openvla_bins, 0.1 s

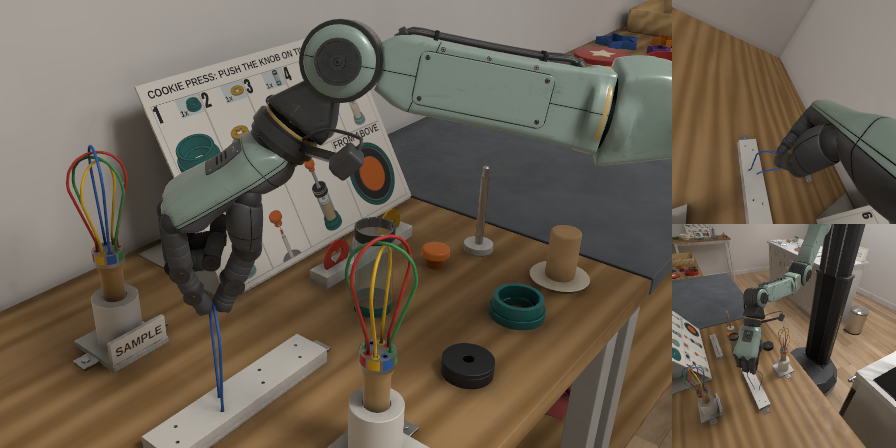R -120 72 755, -4 89 46, -99 4 -16, 0, tips 19 49 148, 22 66 150, 8 52 86, -13 48 75. Camera 567, 0 -89 -46

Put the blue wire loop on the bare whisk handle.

128 127 128 128 128 128 0 128 128 128 128 128 128 128 128 128 128 128 127
